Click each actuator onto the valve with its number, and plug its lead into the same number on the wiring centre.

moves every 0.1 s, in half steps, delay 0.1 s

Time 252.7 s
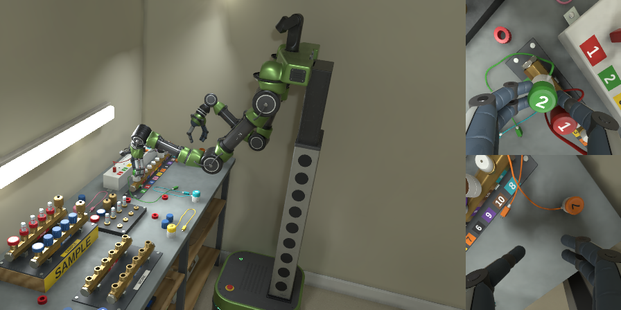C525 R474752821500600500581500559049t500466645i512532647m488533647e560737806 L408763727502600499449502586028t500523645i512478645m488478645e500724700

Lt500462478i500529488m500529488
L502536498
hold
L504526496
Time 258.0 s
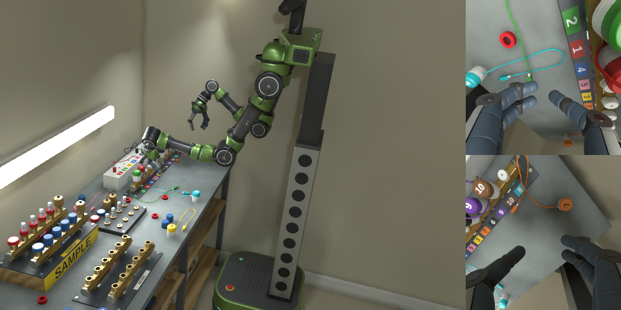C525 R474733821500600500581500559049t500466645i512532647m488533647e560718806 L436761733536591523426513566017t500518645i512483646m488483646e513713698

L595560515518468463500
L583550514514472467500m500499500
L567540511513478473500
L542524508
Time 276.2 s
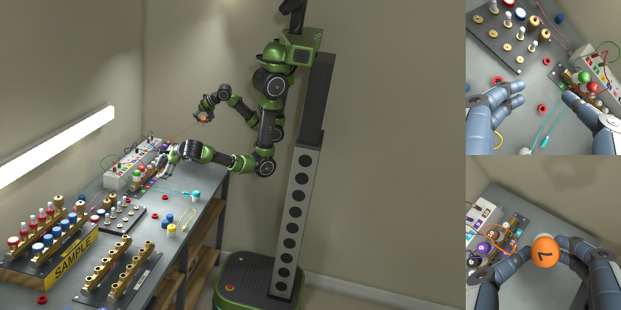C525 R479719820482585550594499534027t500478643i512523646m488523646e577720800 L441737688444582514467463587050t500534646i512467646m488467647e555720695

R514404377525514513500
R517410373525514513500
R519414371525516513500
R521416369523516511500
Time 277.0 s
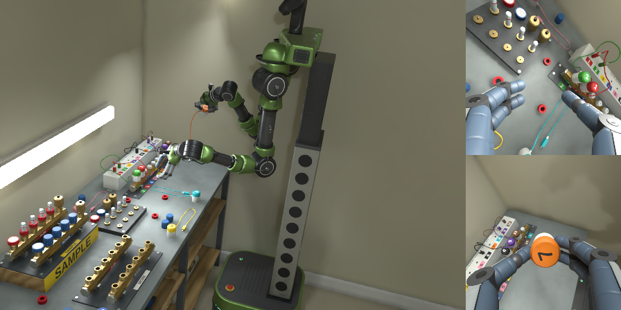C525 R483691782483566573598504519027t500478643i512523646m488523646e557716783 L441737687444582514467463587050t500534646i512467646m488467647e555720695

R514432425516510507500
R510454455
hold
R504488494502502502500
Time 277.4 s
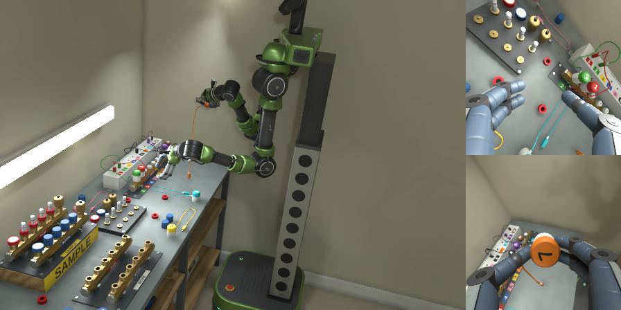C525 R485680768485558580599506514027t500478643i512523646m488523646e551711770 L441737687444582514467463587050t500534646i512467646m488467647e555720695

hold
hold
hold
hold
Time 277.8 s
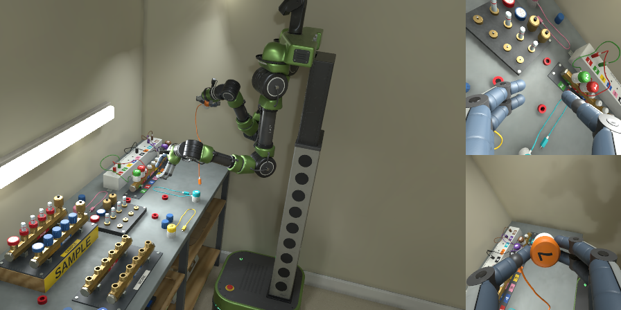C525 R486678767485557581599507513027t500478643i512523646m488523646e550711769 L441737687444582514467463587050t500534646i512467646m488467647e555720695

hold
hold
R504500504
Rt500534482m500469486
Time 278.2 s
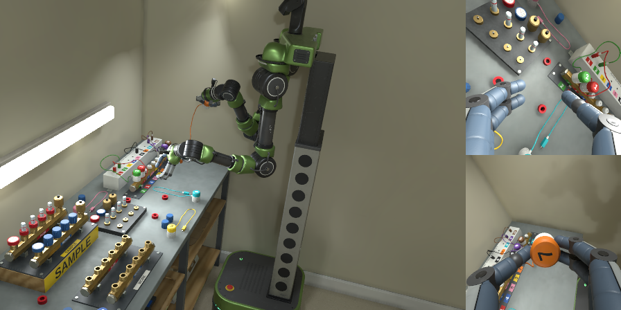C525 R485678767485557581599507513027t500478643i512523646m488523646e550711769 L441737687444582514467463587050t500534646i512467646m488467647e555720695

hold
R502500502
hold
hold
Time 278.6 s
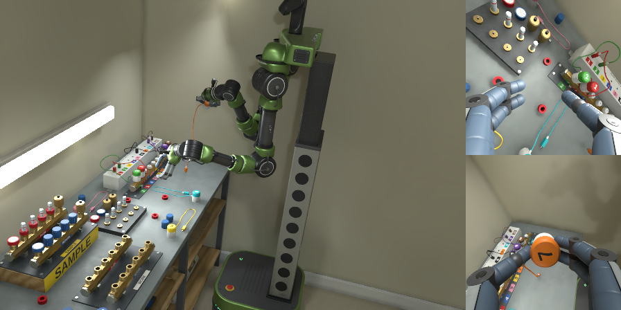C525 R486678768485557581599507513027t500478643i512523646m488523646e551711769 L441737687444582514467463587050t500534646i512467646m488467647e555720695

hold
hold
hold
hold
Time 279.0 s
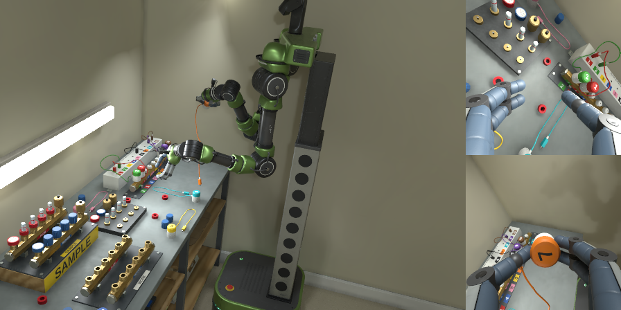C525 R485679768485557581599507513027t500478643i512523646m488523646e551711769 L441737687444582514467463587050t500534646i512467646m488467647e555720695

hold
hold
hold
hold
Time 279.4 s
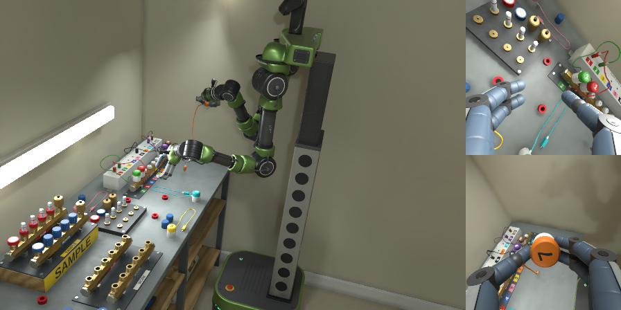C525 R485679768485557581599507513027t500478643i512523646m488523646e551711769 L441737687444582514467463587050t500534646i512467646m488467647e555720695

hold
hold
hold
hold
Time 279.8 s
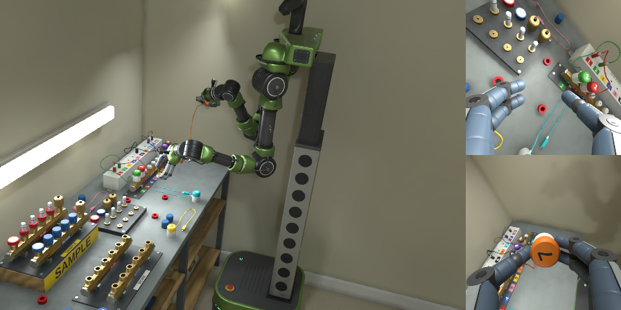C525 R485679768485557581599507513027t500478643i512523646m488523646e551711769 L441737687444582514467463587050t500534646i512467646m488467647e555720695

hold
hold
hold
hold
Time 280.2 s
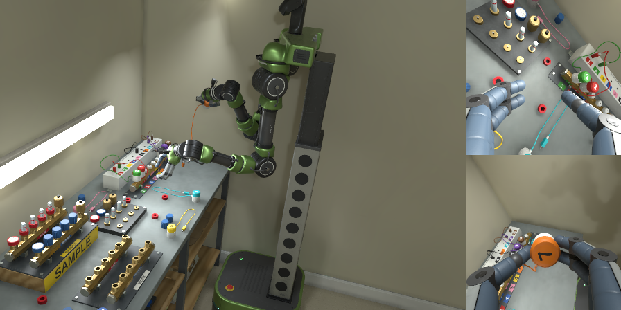C525 R485679768485557581599507513027t500478643i512523646m488523646e551711769 L441737687444582514467463587050t500534646i512467646m488467647e555720695

hold
hold
Rt500534483i500467484m500468486
hold
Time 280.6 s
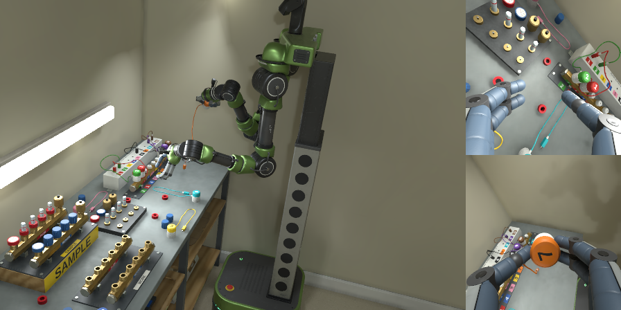C525 R485679768485557581599507513027t500478643i512523646m488523646e551711769 L441737687444582514467463587050t500534646i512467646m488467647e555720695

hold
hold
hold
hold
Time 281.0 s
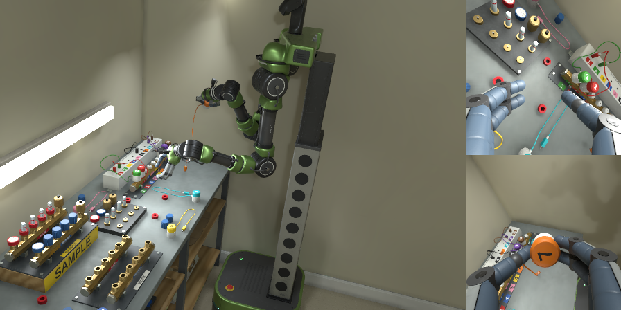C525 R485679768485557581599507513027t500478644i512523646m488523646e551711769 L441737687444582514467463587050t500534646i512467646m488467647e555720695

hold
hold
hold
hold
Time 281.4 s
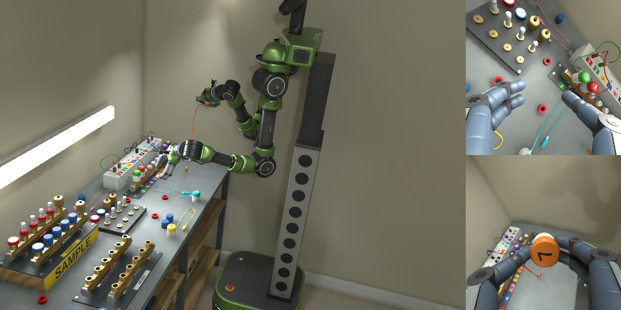C525 R485679768485557581599507513027t500478644i512523646m488523646e551711769 L441737687444582514467463587050t500534646i512467646m488467647e555720695

hold
hold
hold
hold
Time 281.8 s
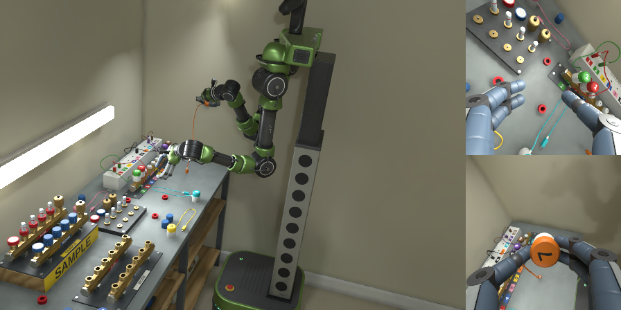C525 R485679768485557581599507513027t500478644i512523646m488523646e551711769 L441737687444582514467463587050t500534646i512467646m488467647e555720695

hold
hold
hold
hold
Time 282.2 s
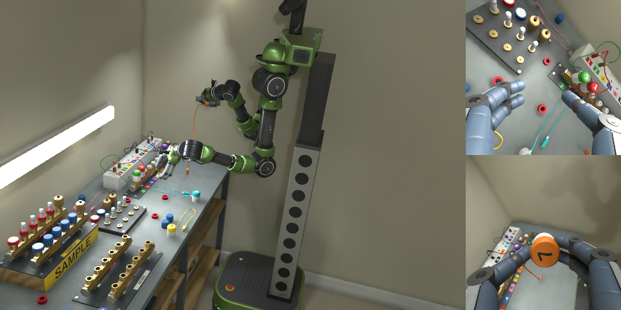C525 R485679768485557581599507513027t500478644i512523646m488523646e551711769 L441737687444582514467463587050t500534646i512467646m488467647e555720695

hold
hold
hold
hold
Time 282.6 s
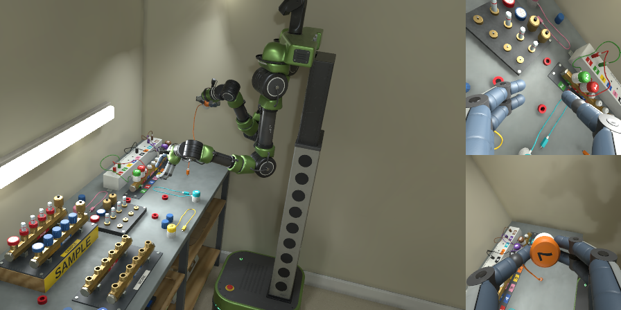C525 R485679768485557581599507513027t500478644i512523646m488523646e551711769 L441737687444582514467463587050t500534646i512467646m488467647e555720695

hold
hold
hold
hold
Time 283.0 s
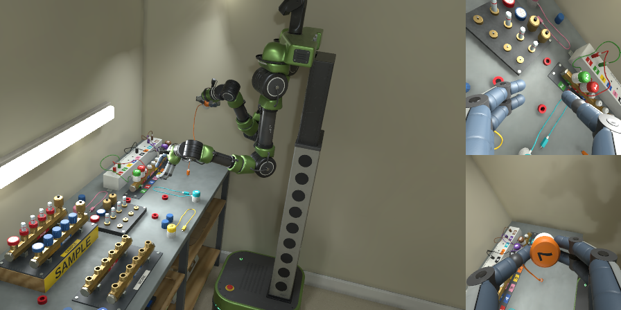C525 R485679768485557581599507513027t500478644i512523646m488523646e551711769 L441737687444582514467463587050t500534646i512467646m488467647e555720695

hold
hold
hold
Rt500533484m500468485
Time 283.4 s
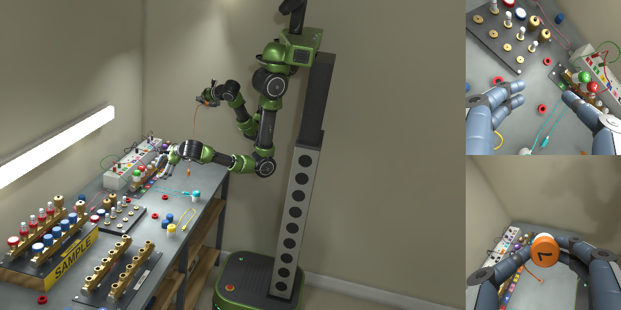C525 R485679768485557581599507513027t500478644i512523646m488523646e551711769 L441737687444582514467463587050t500534646i512467646m488467647e555720695

hold
hold
hold
hold
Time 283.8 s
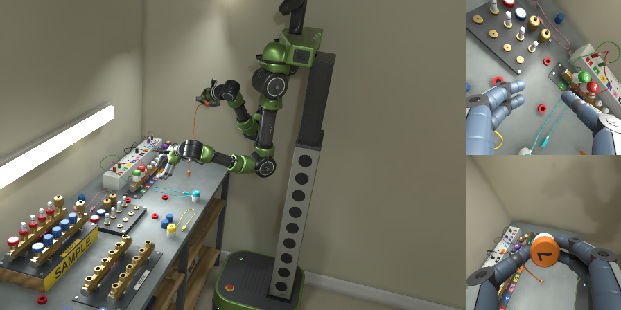C525 R485679768485557581599507513027t500478644i512522646m488523646e551711769 L441737687444582514467463587050t500534646i512467646m488467647e555720695

hold
hold
hold
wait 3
R504524502
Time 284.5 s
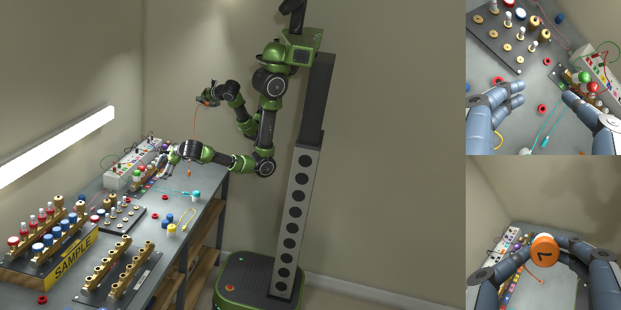C525 R485679768485557581599507513027t500478644i512522646m488523646e551711769 L441737687444582514467463587050t500534646i512467646m488467647e555720695

R502554502500498500500
R496592506502492496500
R487618511501484490500
R465628520499478484500
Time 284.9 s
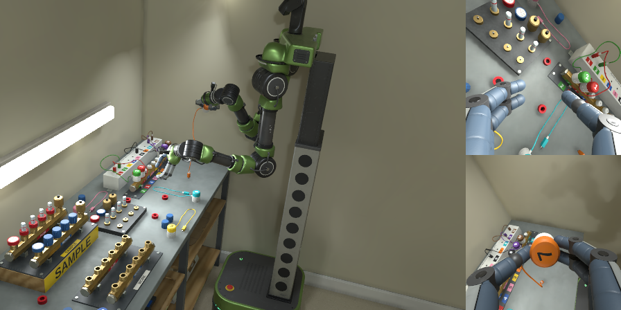C525 R485685768484557581599507514027t500478644i512522646m488523646e554713773 L441737687445582514467463587050t500534646i512467646m488467647e555720695

R441626527495476482500
R418612536489478481500
R400602539483480481500
R386590542479482481500
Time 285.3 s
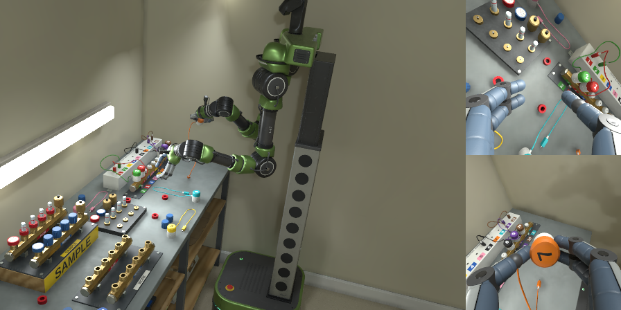C525 R477704771480559578597498525027t500478644i512522646m488523646e559716782 L441737687444582514467463587050t500534646i512467646m488467647e555720695

R378582542475484481500
R374574545471486481500
R372570545467490482500
R372568543461494482500
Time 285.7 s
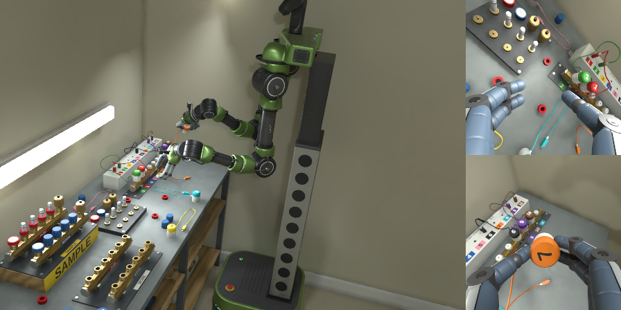C525 R459718777481569569594491534027t500478644i512522646m488523646e552715785 L441737687444582514467463587050t500534646i512467646m488467647e555720695

R372568541459498484500
R378570536457502486500
R388572534455504488500
R405578529455508490500
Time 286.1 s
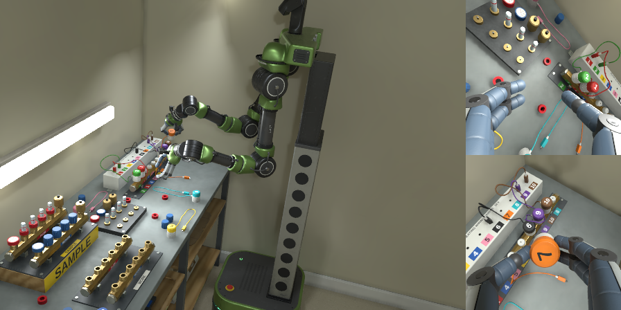C525 R440730782488583554592489538027t500478644i512522646m488522646e539711786 L441737687444582514467463587050t500534646i512467646m488467647e555720695

R423584524455510490500
R445592517458514492500
R465594514460514494500
R480588507470512498500
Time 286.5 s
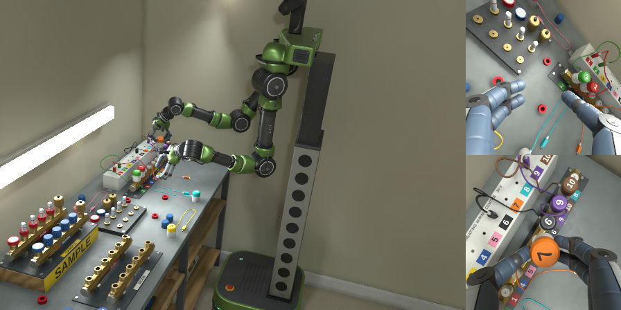C525 R426744785496594534593491535027t500478644i512522646m488522646e529706790 L441737687444582514467463587050t500534646i512467646m488467647e555720695

R492574504
R498548502
hold
hold
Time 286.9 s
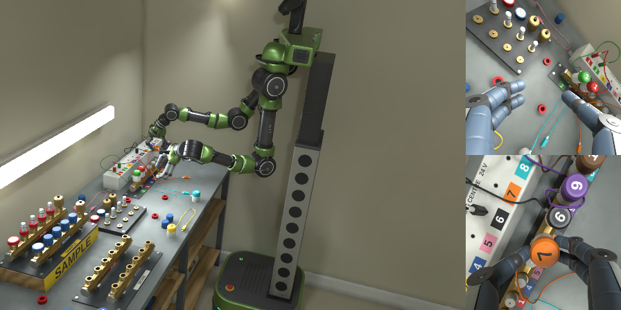C525 R424756786499598522595494531027t500478644i512522646m488522646e527705792 L441737687444582514467463587050t500534646i512467646m488467647e555720695

hold
hold
hold
R504502502496500502500
R504506502494500506500
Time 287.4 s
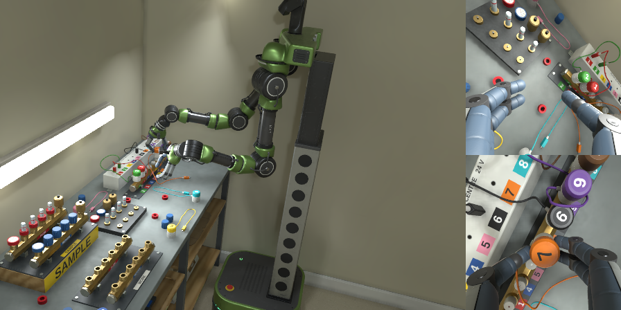C525 R424758786499598522595494531027t500478644i512522646m488522646e527705792 L441737687444582514467463587050t500534646i512467646m488467647e555720695

R504516502
R504526502
R504534502
R502538502
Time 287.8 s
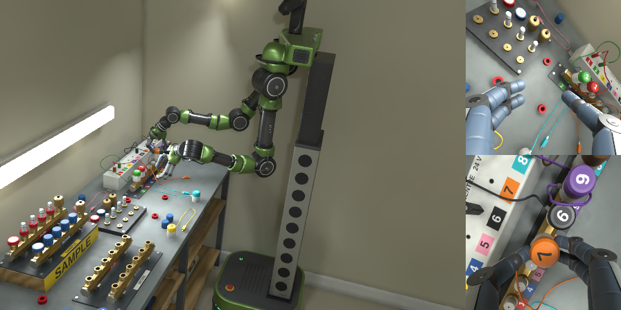C525 R424760786496598519595497531027t500478644i512522646m488522645e529706793 L441737687444582514467463587050t500534646i512467646m488467647e555720695

R502542502
R502542500
R506542500t500536480i500469487m500470488
hold
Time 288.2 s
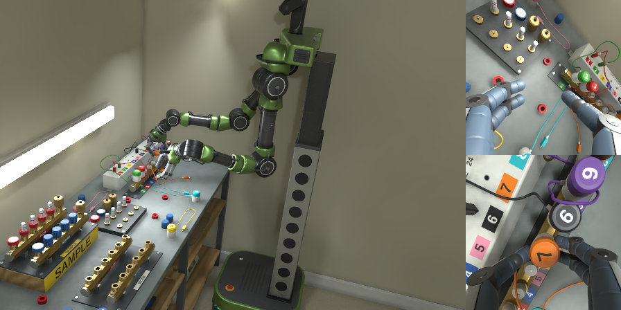C525 R424763786495598519595498531027t500478644i512522645m488522645e528706793 L441737687444582514467463587050t500534646i512467646m488467647e555720695

hold
hold
R506526500
R506514500
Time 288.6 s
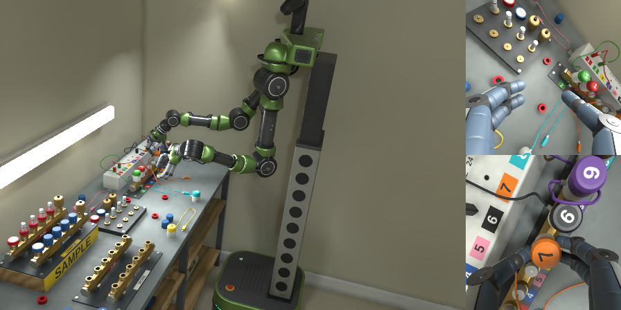C525 R423763786495598520595499531027t500479643i512524645m488524645e528705793 L441737687444582514467463587050t500534646i512467646m488467647e555720695

R506504500
R506496500
R506494500
hold
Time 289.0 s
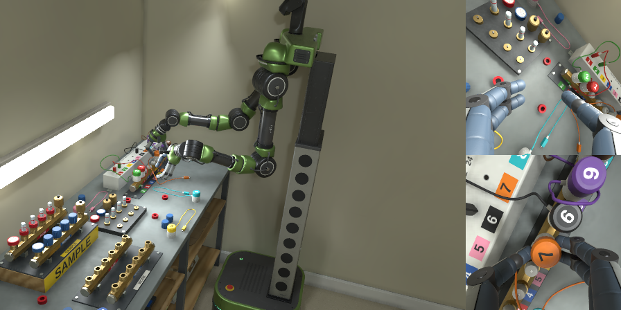C525 R423763786496598519595497531027t500479643i512524646m488524645e528706793 L441737687444582514467463587050t500534646i512467646m488467647e555720695

hold
hold
hold
hold
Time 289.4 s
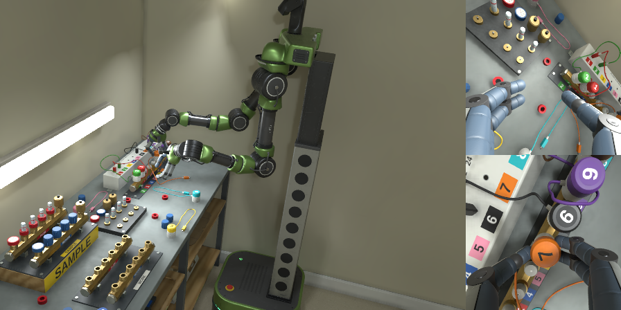C525 R424763786497598519595497531027t500479643i512523646m488523646e528706793 L441737687445582514467463587050t500534646i512467646m488467647e555720695

R504498500t500527487i500475491m500477492
R502500500500500500500t500510497i500491498m500492498
Rt500499500i500501500m500501500
Rt500498500i500502500m500502500
Rt500498500i500503500m500503500
Rt500497500i500504500m500504500
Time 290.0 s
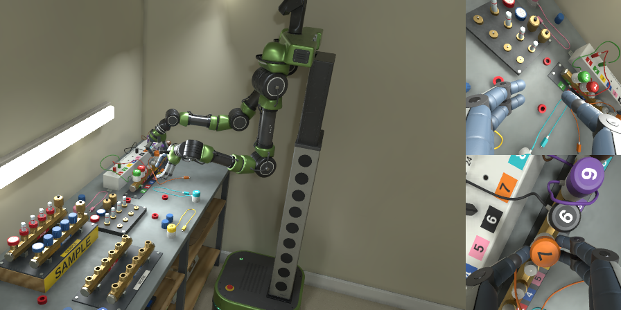C525 R424763786497598519595497531032t500476644i512525646m488525646e528706793 L441737687444582514467463587050t500534646i512467646m488467647e555720695

Rt500493501i500506500m500505500
R502498502
Rt500495501
Rm500502501
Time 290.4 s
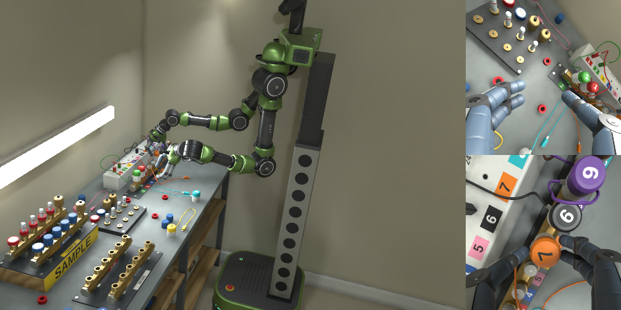C525 R424763786497598519595497531042t500470644i512530646m488530646e528706793 L441737687445582514467463587050t500534646i512467646m488467647e555720695

R502494502t500499501 L504500506500500498500t500496500i500504500m500505500
R502474502 L507508522499500490500t500488500i500512500m500512500
R504448502500498500500 L514518545501500480500t500488500m500513500
R512422501498496500500 L520528573500498468500t500492500i500507500m500507500
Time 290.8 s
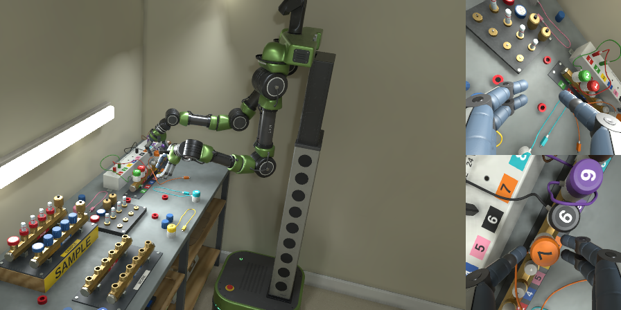C525 R424761786497598519595497531047t500468645i512532646m488532647e528706793 L441738689447583514466464587037t500528646i512473647m488473647e555720695

R528406503496494498500t500498500i500501500m500501500 L527536595502498458500t500489497i500508498m500509498
R558410507494490498500 L530542609501496452500t500497500i500503500m500503500
R587424509494490496500 L532546614501496448500t500491497i500506498m500508497
R615448512492488496500i500501500 L532546616499496446500t500483493i500514496m500515495
